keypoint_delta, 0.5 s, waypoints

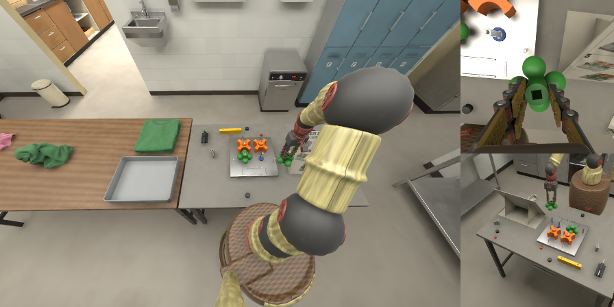R 328 738 474, 1 100 -1, 99 -1 16, 34. Base. Camera 1741, 0 84 55, 100 0 0

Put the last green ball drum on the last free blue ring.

R389517582506500512490501489 B500500500
